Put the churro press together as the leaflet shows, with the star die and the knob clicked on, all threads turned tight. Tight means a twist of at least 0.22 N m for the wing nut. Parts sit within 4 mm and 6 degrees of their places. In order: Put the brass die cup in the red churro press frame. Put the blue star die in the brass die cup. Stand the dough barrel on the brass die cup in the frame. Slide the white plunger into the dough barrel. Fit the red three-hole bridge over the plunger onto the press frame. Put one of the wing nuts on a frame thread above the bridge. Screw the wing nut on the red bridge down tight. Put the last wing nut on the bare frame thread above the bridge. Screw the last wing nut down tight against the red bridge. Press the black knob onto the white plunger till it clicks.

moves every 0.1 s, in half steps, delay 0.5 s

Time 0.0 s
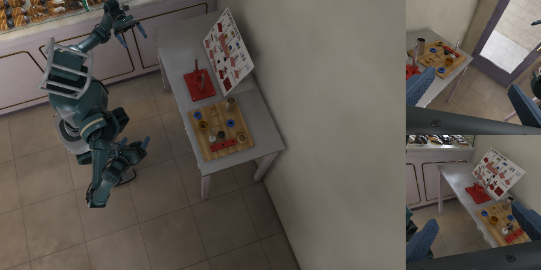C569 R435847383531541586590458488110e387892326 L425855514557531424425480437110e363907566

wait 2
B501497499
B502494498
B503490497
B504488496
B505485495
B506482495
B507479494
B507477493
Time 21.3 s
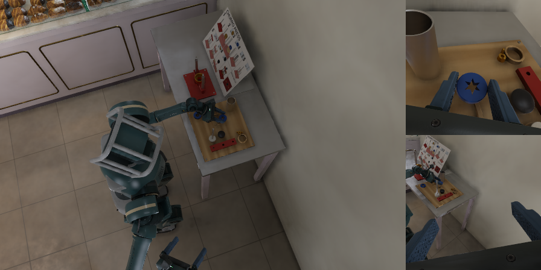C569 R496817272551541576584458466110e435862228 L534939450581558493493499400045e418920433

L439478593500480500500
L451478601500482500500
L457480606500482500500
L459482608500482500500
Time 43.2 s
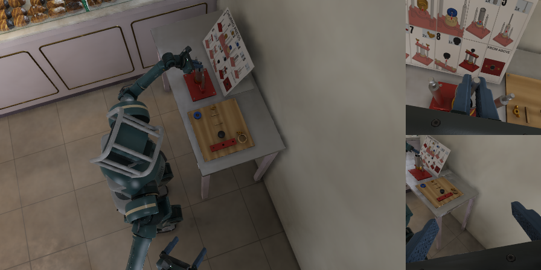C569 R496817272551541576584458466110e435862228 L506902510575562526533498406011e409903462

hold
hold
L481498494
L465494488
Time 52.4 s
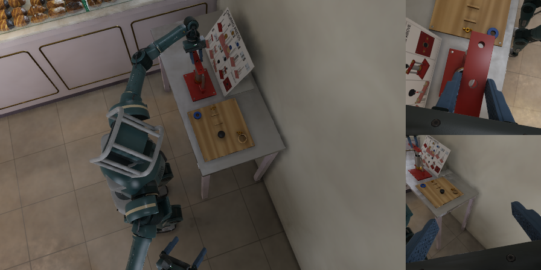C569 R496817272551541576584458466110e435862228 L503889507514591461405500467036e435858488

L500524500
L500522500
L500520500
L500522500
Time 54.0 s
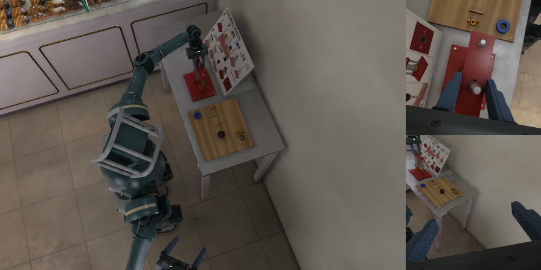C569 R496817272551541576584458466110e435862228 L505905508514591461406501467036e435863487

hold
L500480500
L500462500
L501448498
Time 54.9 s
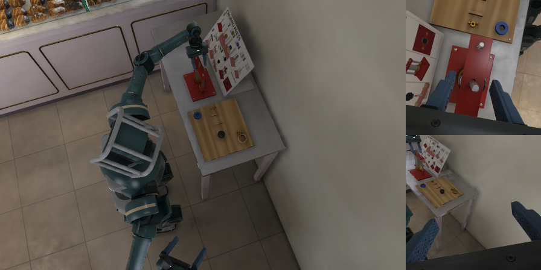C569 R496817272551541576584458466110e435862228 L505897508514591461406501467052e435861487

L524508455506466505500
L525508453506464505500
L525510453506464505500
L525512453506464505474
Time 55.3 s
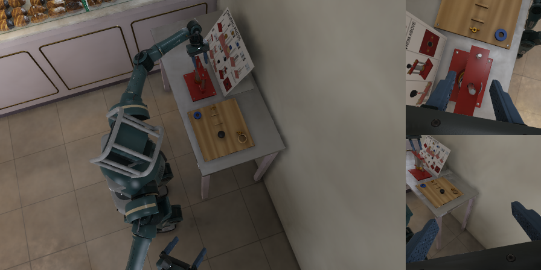C569 R496817272551541576584458466110e435862228 L508894503517592466411500454052e433860488

L523518456506464505500
L522524460505462507500
L519532463503462508500
L516538466503464508500
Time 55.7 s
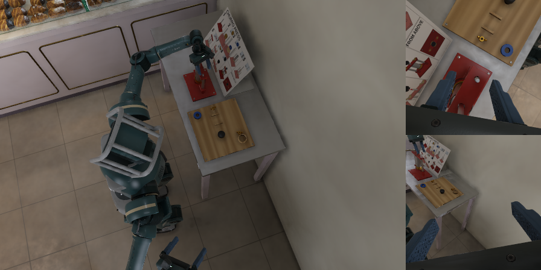C569 R496817272551541576584458466110e435862228 L513895494521594474423499436052e430861488

L516542469503464508500
L514544469503464508500
L514544469502464510500
L514544469502464510500
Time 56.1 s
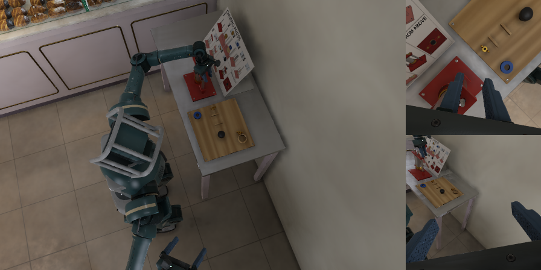C569 R496817272551541576584458466110e435862228 L517900485521596484444499417026e432863487

L516542469503464508500
L515544468503464508500
L514544469503464508500
L510546474502464510500
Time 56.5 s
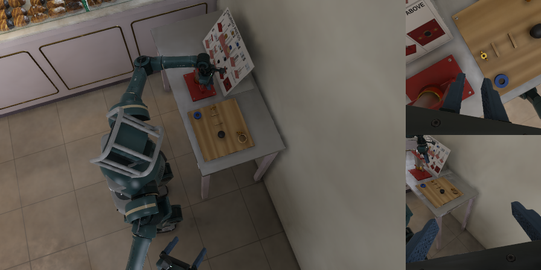C569 R496817272551541576584458466110e435862228 L521910478518598492471498404026e435867486

L509548478501462508500
L506552484501462508500
L504552490499464510500
L500554494498464509500
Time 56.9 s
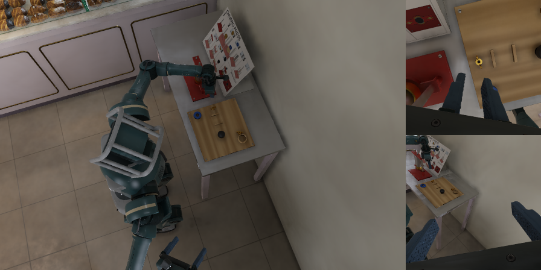C569 R496817272551541576584458466110e435862228 L524918472513599498494499400026e441872483

L498554499499466507500
L497552500499468507500
L498538499498476506500
L498526499499484504500
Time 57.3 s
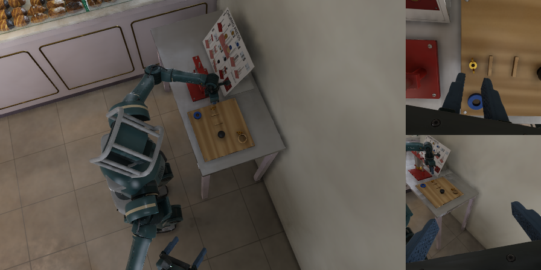C569 R496817272551541576584458466110e435862228 L525929468506600501521499402026e446878479

L500512500499492502500
hold
hold
hold
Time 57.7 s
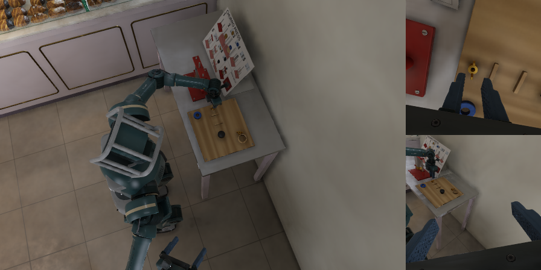C569 R496817272551541576584458466110e435862228 L525940468501600500543500409026e449882476

L502512501
L502524501503500500500
L500528500
L500524500
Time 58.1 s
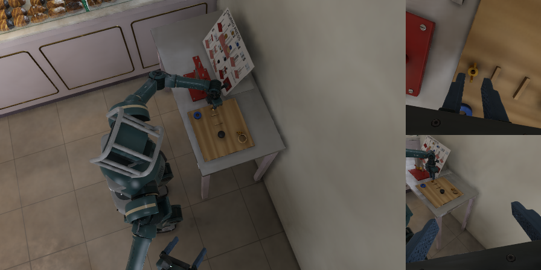C569 R496817272551541576584458466110e435862228 L525941468500600499546499411026e449883476

L500522500
L500522500
L500520500
L500518500
L500510500
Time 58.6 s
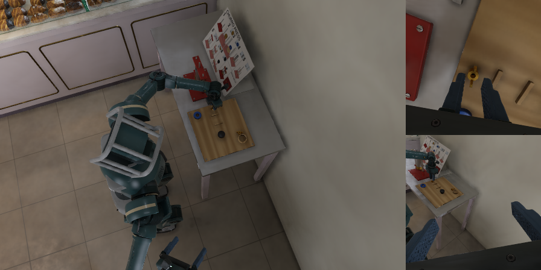C569 R496817272551541576584458466110e435862228 L525946468500600501546501411026e449884475

hold
L500500500
L500500500500500500483
hold
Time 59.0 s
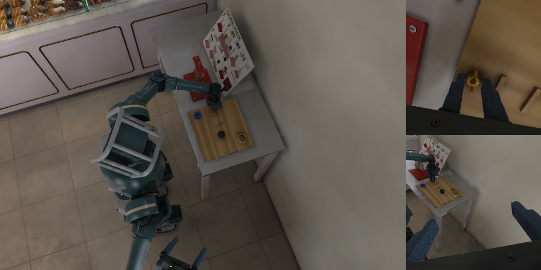C569 R496817272551541576584458466110e435862228 L525950468500600501546501411026e450886474

hold
hold
hold
hold
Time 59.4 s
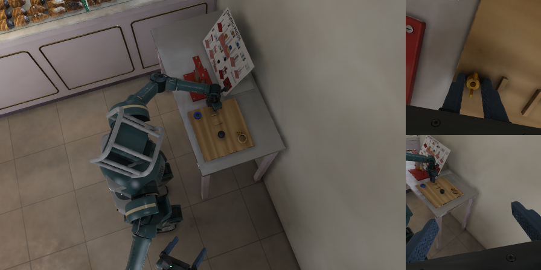C569 R496817272551541576584458466110e435862228 L525951468500600501546501411024e450886474

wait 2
L500480500500498500500
L500456500500496500500
L500428500500488500500
L497412500500480500500
L480402504500474500500
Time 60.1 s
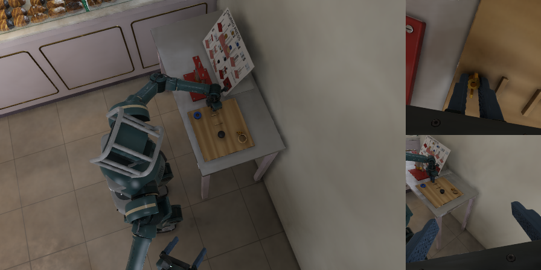C569 R496817272551541576584458466110e435862228 L525951468500600501546501411017e450886474

L461402508500470500500
L436418515499470502500
L416434522499470502500
L410444533499470502500
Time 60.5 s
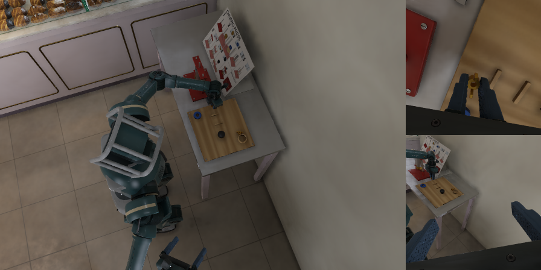C569 R496817272551541576584458466110e435862228 L525938468500600501553501415017e449882476

L414446544499468502500
L428448564499468502500
L446450583500468500500
L465454594500468500500
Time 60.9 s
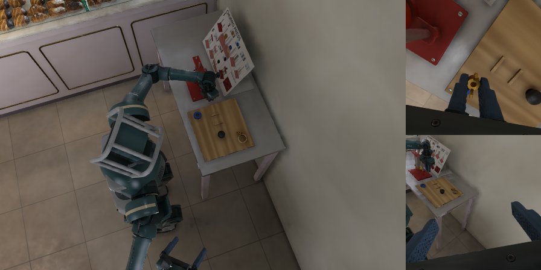C569 R496817272551541576584458466110e435862228 L513920471501600501570500429017e437874483

L477458602500470500500
L483462605500472500500
L487462603500472500500
L502466595502472501500
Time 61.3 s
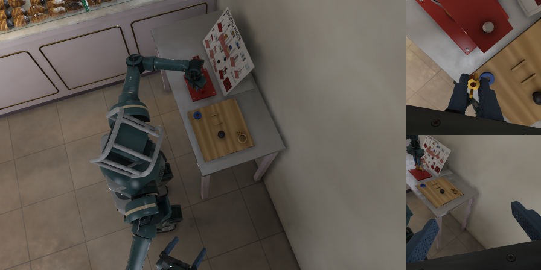C569 R496817272551541576584458466110e435862228 L496907487501600500586500450017e421861488

L519474581502474501500
L533486553503478500500
L536496529503486500500
L525500511
